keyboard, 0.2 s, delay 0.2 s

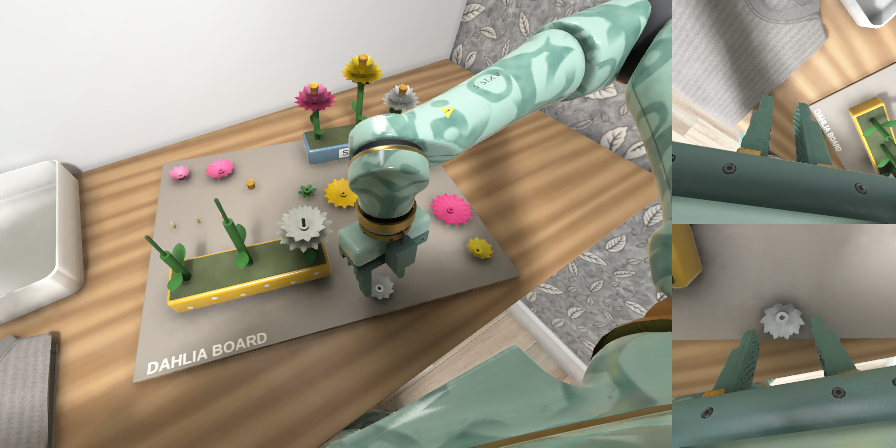R 71 393 183, 9 98 -15, 87 -1 49, 51. L -415 195 18, 0 100 0, 48 0 88, 21. Base. Head -24 54. Camera 1226, 0 81 59, 100 0 0

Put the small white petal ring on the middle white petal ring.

R> f9
